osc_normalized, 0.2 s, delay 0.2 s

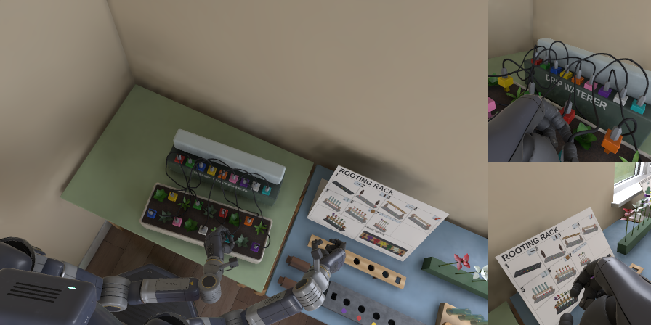R 520 -523 300, 61 35 -71, 50 -87 0, 12, tips 17 28 107, 18 66 108, 6 44 74, -10 40 66, -21 39 59. L 433 -236 156, 61 -36 -71, -56 -83 -6, 0, tips 18 -38 106, 19 -52 108, 7 -43 66, -10 -40 59, -21 -40 53. Base. Camera 200 -272 1477, 36 7 -93, 40 -91 8

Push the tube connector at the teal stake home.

[0.000, 0.000, 0.000, 0.000, 0.000, 0.000, 0.76, 0.000, 0.000, 0.000, 0.000, 0.000, 0.000, 0.000, 0.000, 0.000, 0.000, 0.000, 0.000, 0.000, 0.000, 0.000, -0.005, 0.005, -0.050, 0.004, -0.002, 0.008, 1.00, 0.000, 0.000, 0.000, 0.000, 0.000, 0.000, 0.000, -0.006, -0.005, 0.001, -0.004, -0.009, -0.002, -0.006, -0.006, 0.000, 0.000, 0.000]
